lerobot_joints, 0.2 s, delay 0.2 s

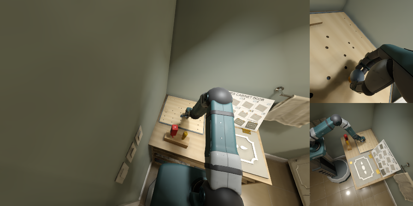R joints -6 67 96 -19 0, 638 74 69, 0 0 -100, 99 10 0, 26, tips 15 26 124, 23 67 125, 6 67 126. Torso joints 821. Base. Camera 13 194 967, 60 17 -78, 28 -96 0
{"j1.pos": -5.8, "j2.pos": 66.7, "j3.pos": 95.7, "j4.pos": -19.3, "j5.pos": -0.1, "grip.pos": 27, "thumb_x.pos": 15.3, "thumb_y.pos": 25.8, "thumb_z.pos": 124.4, "index_x.pos": 23.3, "index_y.pos": 67.2, "index_z.pos": 124.8, "middle_x.pos": 6.1, "middle_y.pos": 66.6, "middle_z.pos": 125.5, "t1.pos": 821.2, "forward.pos": 0.0, "left.pos": 0.0, "turn_left.pos": 0.0}

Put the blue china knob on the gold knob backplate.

{"j1.pos": -0.3, "j2.pos": 60.0, "j3.pos": 111.5, "j4.pos": -28.5, "j5.pos": 0.2, "grip.pos": 12, "thumb_x.pos": 16.2, "thumb_y.pos": 41.7, "thumb_z.pos": 120.5, "index_x.pos": 22.3, "index_y.pos": 60.2, "index_z.pos": 123.7, "middle_x.pos": 6.2, "middle_y.pos": 58.0, "middle_z.pos": 122.4, "t1.pos": 821.2, "forward.pos": 0.0, "left.pos": 0.0, "turn_left.pos": 0.0}
